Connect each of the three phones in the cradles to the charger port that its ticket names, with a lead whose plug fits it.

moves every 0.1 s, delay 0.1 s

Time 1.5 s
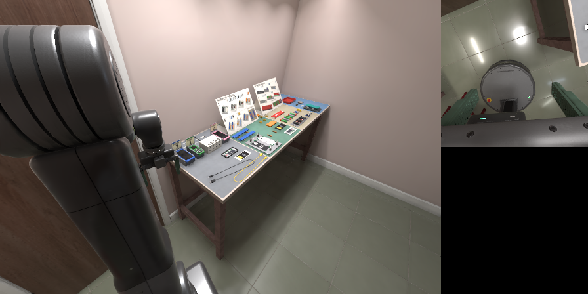C535 R447617366500600500586500552110e465511289

hold
B500498501
B500493504
B499486507
B499479511
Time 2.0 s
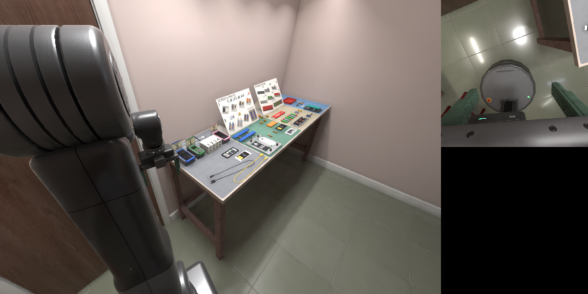C535 R447617366500600500586500552110e465511289

R502500500 B499473514
B499467517
B499461521
B499455524
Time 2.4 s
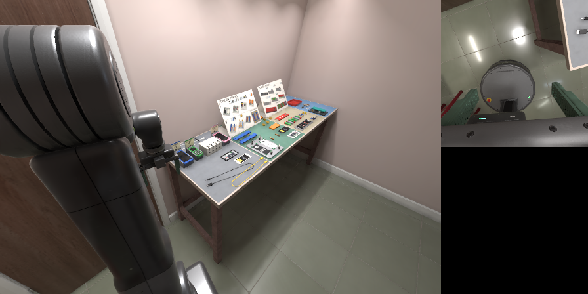C535 R447617366500600500586500552110e465511289

B499450526
B499445528
B499441531
B499438533
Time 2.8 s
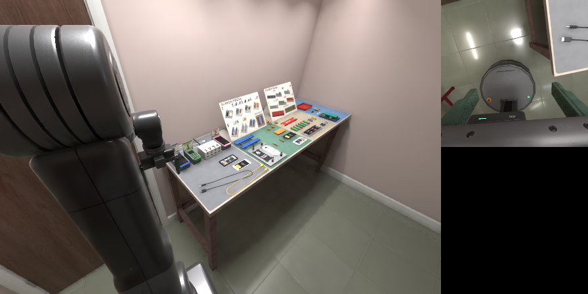C535 R447617366500600500586500552110e463511288

B499435535
B499432536
B499430537
B499429537
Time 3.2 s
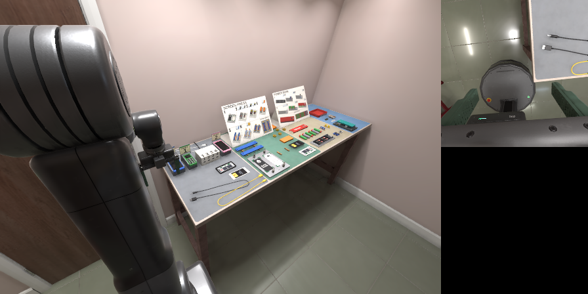C535 R447617366500600500586500552110e462511287

B499429538
B499429538
B499430537
B499431536
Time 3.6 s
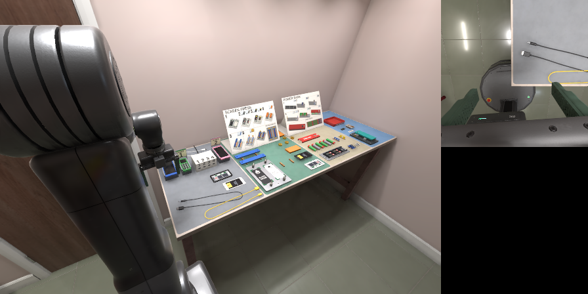C535 R447617366500600500586500552110e462511287

B499433535
B499436534
B499440532
B499444530
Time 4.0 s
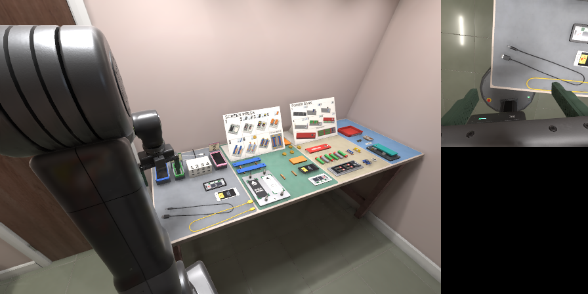C535 R447617366500600500586500552110e462511287

B499448527
B499452524
B499458522
B499464519
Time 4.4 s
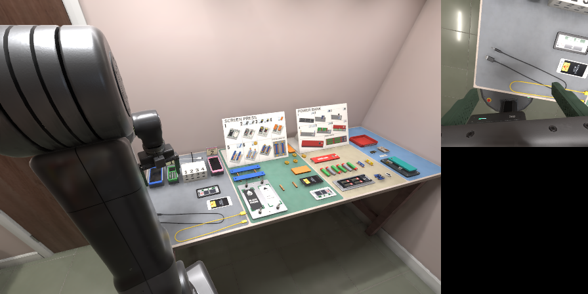C535 R447617366500600500586500552110e463511288

B499470516
B499477513
B499483509
B500490505
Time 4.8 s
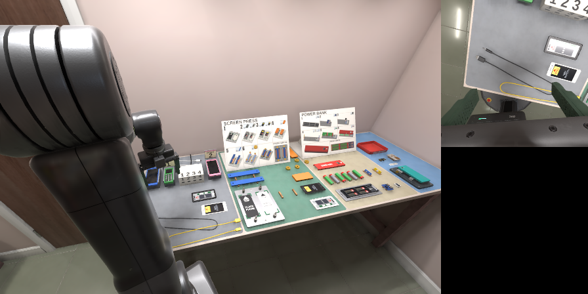C535 R447617366500600500586500552110e464511288

hold
hold
hold
hold
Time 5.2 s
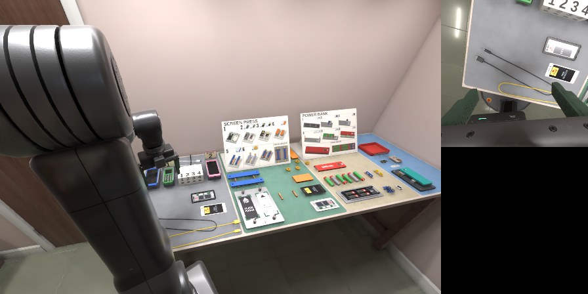C535 R447617366500600500586500552110e465511289

R500500499500500500460
R497505498500497500460
R493511497500493500460
R486520494500487500500
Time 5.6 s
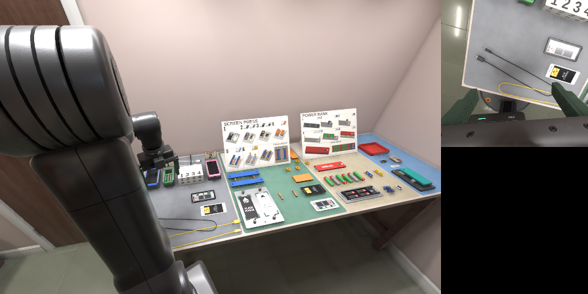C535 R446619366500600500584500554101e465511289

R479529491500482500460
R475536489500479500460
R474538488500477500465
R474539488500476501500
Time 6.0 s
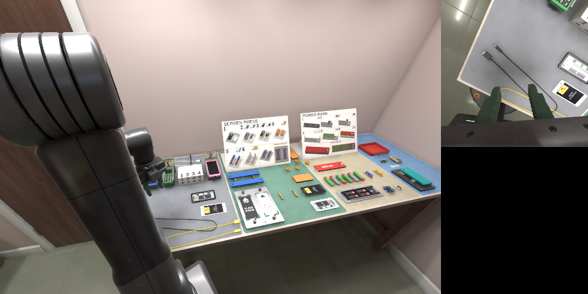C535 R437633362501600500565500576029e460513295

R474539488500476501500
R474539488500476501500
R474538488500477500500
R475536489500478500500
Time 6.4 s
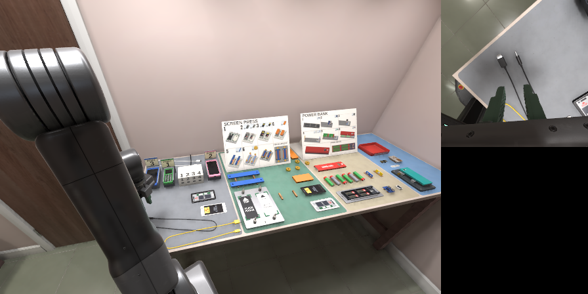C535 R425650357500600500534500594026e448517305

R478532490500480501500
R485523492500486501500
R491514495500492501500
R496506497501496501500
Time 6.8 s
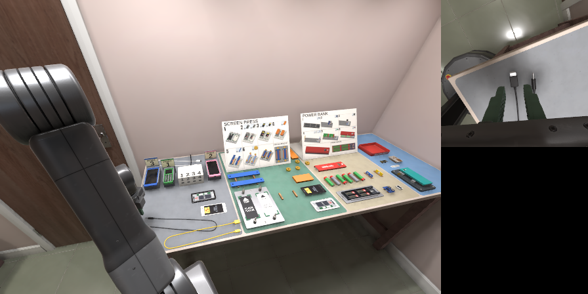C535 R417663353500600500508500600026e436523312

hold
R501499499500500500500
R501499500
hold
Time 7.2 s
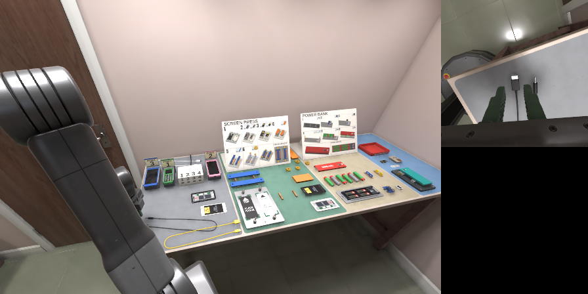C535 R416664353500600500506500600026e434524313

R501500500
R503504500
R505509499
R508516499
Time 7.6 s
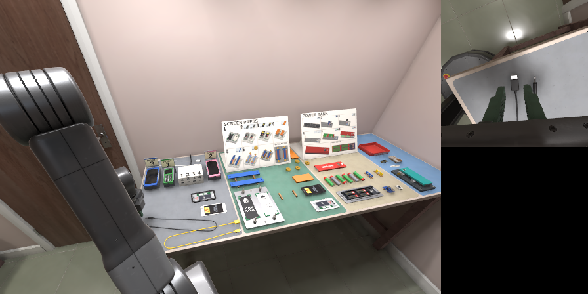C535 R417665353500600500506500600026e433524313

R510522500
R508522500
R504517499
R502511499
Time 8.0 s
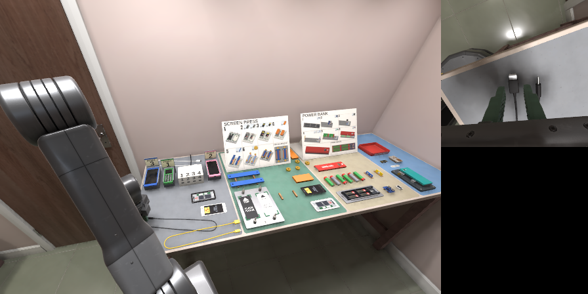C535 R420674353500600500506500600026e429529320

R501507499
R500505500
R500503500
hold
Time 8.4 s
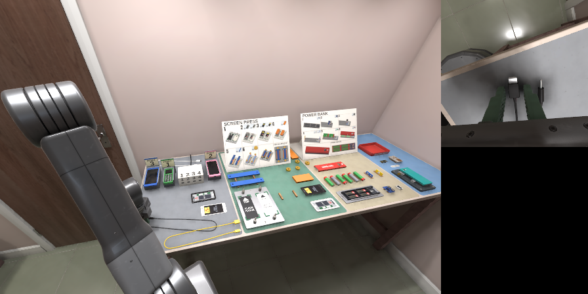C535 R420678353500600500506500600026e426532323

hold
R501499499500500500473
hold
hold
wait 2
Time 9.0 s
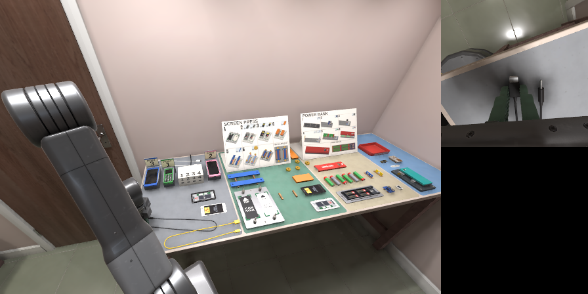C535 R420678353500600500506500600015e426532323

hold
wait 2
R500493500
R500483500
R502467502500502501500
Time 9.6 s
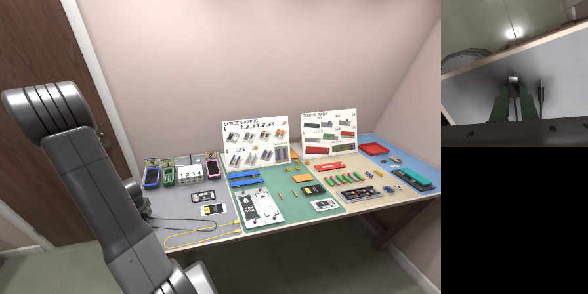C535 R420677353500600500506500600015e427531322

R505453507501506501500
R515463517501515500500
R523480528500524499500
R526492534499529500500
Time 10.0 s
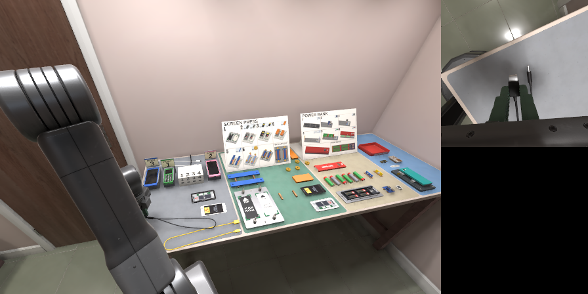C535 R424662359500600500522500597014e440523316

R527498534500530500500
R528500533500530499500
R527500533500530499500
R527500534501530500500
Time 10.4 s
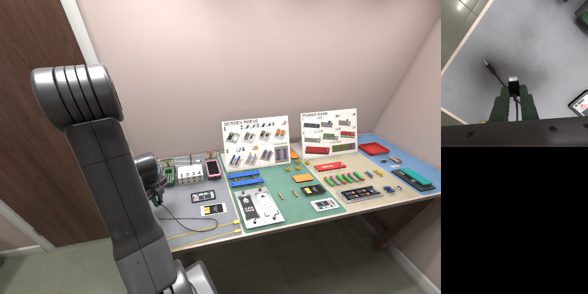C535 R435661371500600500559501581014e444524322

R527500534501530500500
R527499533500530500500
R526500532500529499500
R521505528500523499500
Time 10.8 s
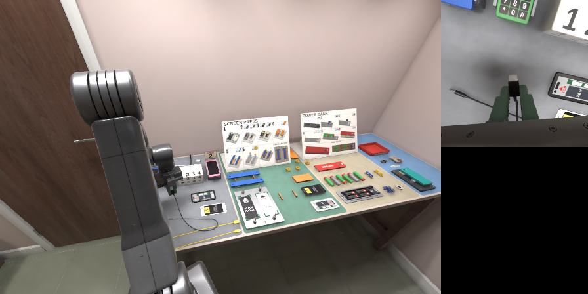C535 R448661388499600499591501541014e451529334

R514510522501516500500
R506515516501509500500
R501519510500504500500
R499518507
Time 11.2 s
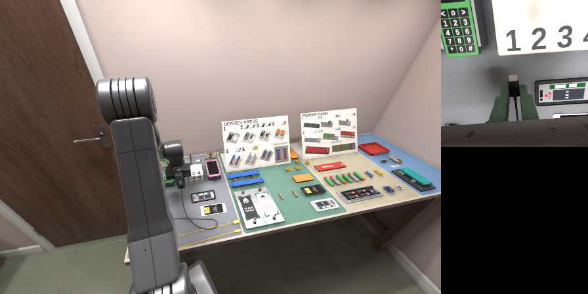C535 R453665397500600500598500521014e452533340

R499514505
R499507503
hold
hold
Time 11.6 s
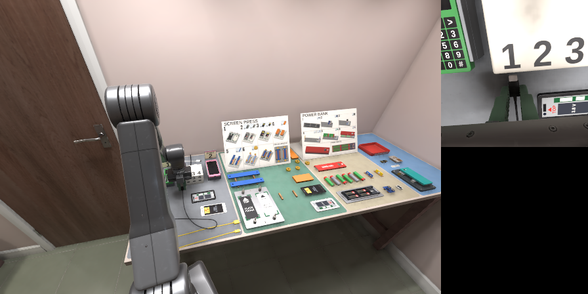C535 R453672400500600499598500520014e451538345

hold
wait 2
R500499498
hold
hold
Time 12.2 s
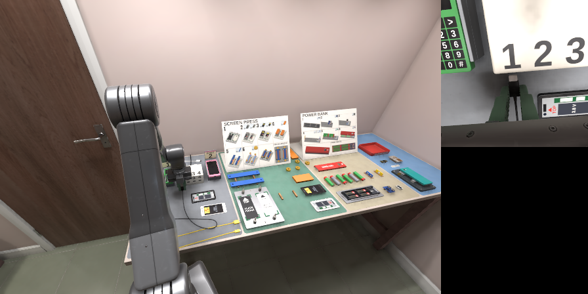C535 R453671400500600500598500520014e451538345

hold
R500499501505500501500
R500499504509500502500
R500498504510500502500
R500499505509500501500
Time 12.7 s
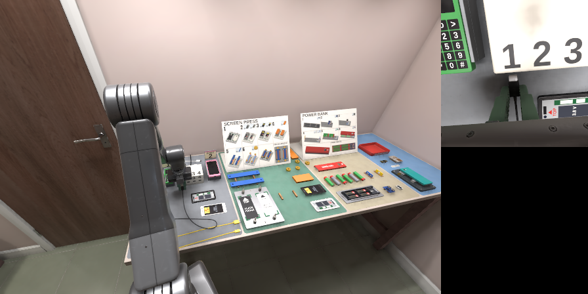C535 R453671401498600506598500520014e452537344

R499499504506500501500
R499499504
R499499504
R499499504
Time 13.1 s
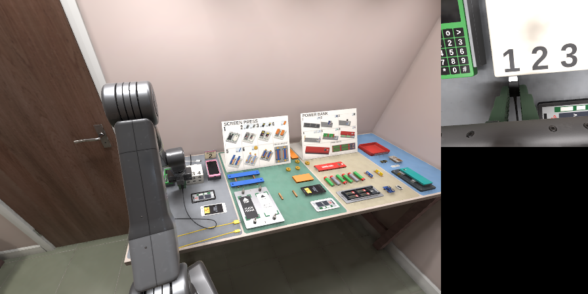C535 R453671403497599515598500520014e452536343

R499499505
R499499507
R498499509
R497499510
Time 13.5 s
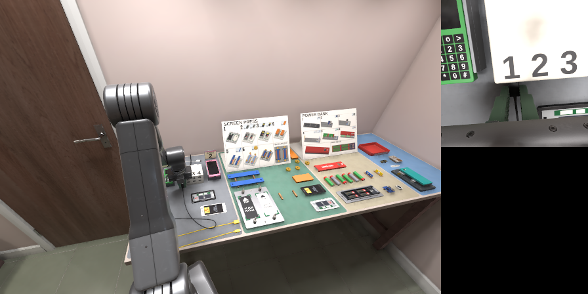C535 R452671405497599514598500520014e452537345

R497499512
R497499514
R497499514
R497499513
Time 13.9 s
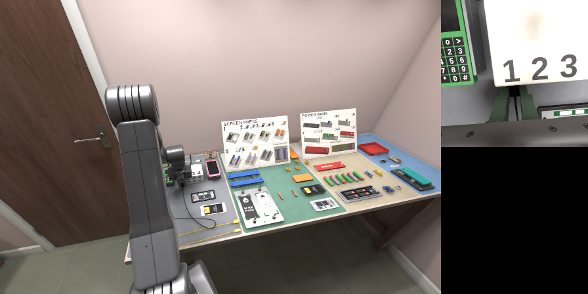C535 R452671406498599511598500520014e451538347

R498499507
R499499502
R500499499
R500499497
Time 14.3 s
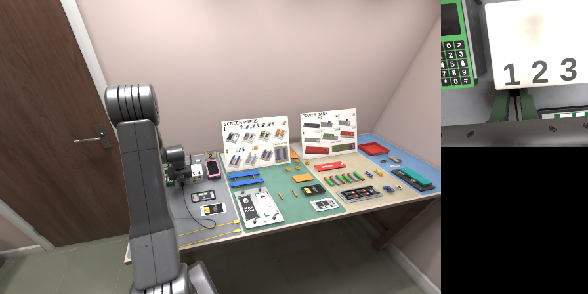C535 R452671406497599514598500520014e451537345

hold
hold
R500499497500500500510
R500499497500500500505
hold
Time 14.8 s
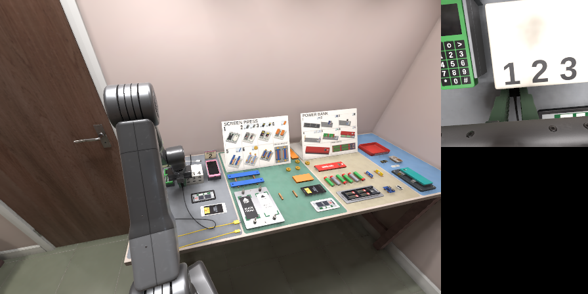C535 R452671406497599515598500520014e452537344

hold
hold
hold
hold
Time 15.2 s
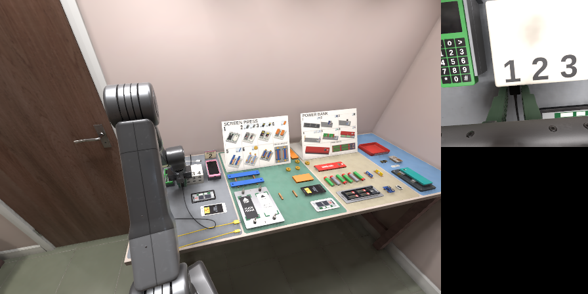C535 R452671405497599515598500520019e452537344

hold
R500495498
R501488496
R499479491499497500500
R495470483499492500500
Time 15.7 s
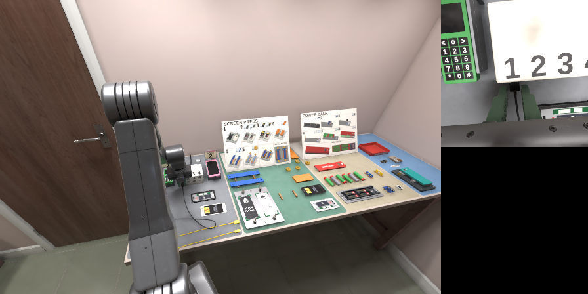C535 R452668404497599515598500520019e452535343

R488473475499485499500
R479488470498476499500
R474499468497471499500
R473502467497470498500
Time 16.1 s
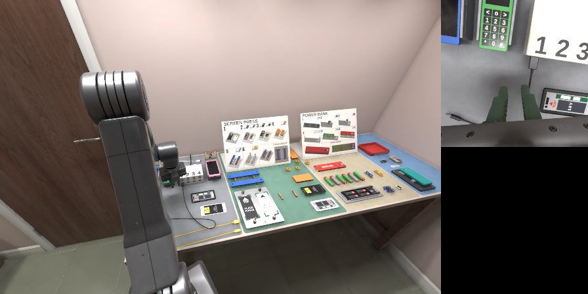C535 R445660394494599511588500547019e452528332

R474501466497470498500
R474502467497470497500
R474502467497469497500
R474502467498469497500
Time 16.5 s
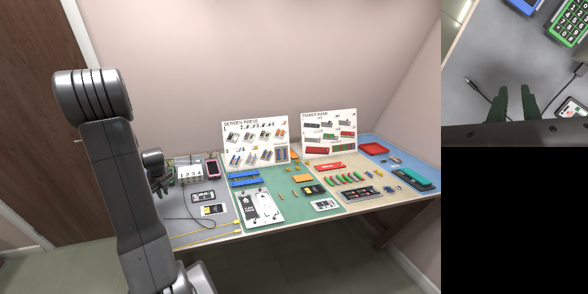C535 R433661380495600504558499582019e446526326

R476501468499471498500
R476501469499472498500
R480501474499476497500
R487501482499483498500
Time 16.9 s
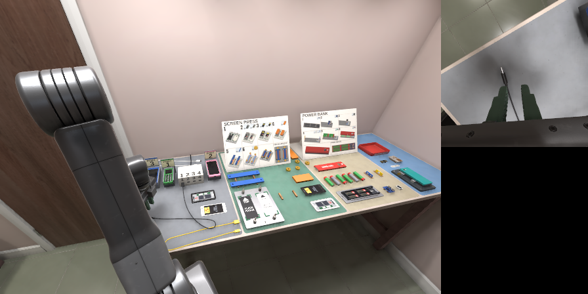C535 R423662366499600501517500599019e439525320

R493500490499490499500
hold
hold
R500500499
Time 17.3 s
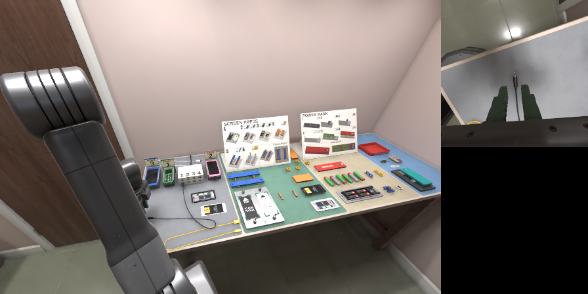C535 R420662363501600500504500600019e436524317

hold
R501503499
R504508500
R506516500500501500500
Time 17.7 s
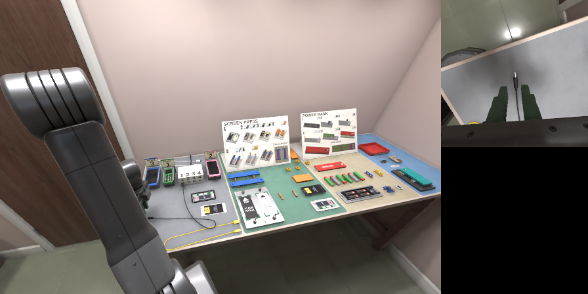C535 R420664363500600500504500600019e436525319

R508524499
R507526499500501500500
R505523500
R502517500
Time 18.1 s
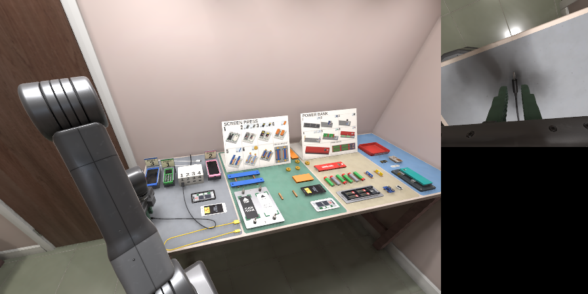C535 R423673362501600499506501600019e432530324

R501511499
R501505499501500501500
hold
hold
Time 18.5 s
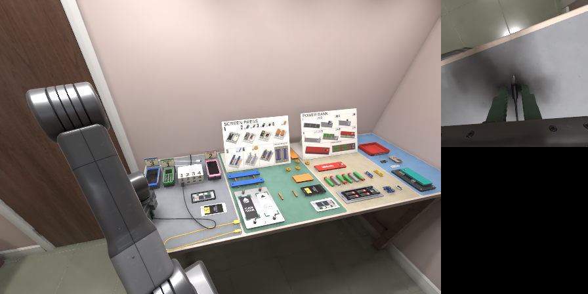C535 R423678362500600500506500600019e429533328

hold
R500500499500500500480
hold
hold
hold
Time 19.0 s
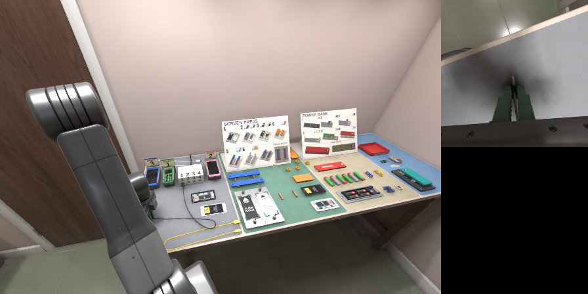C535 R423678362500600500506500600007e429533328

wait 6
R501500500
hold
R501500500
hold
hold
R500493499
R501483500500501500500
R502470502500504500500
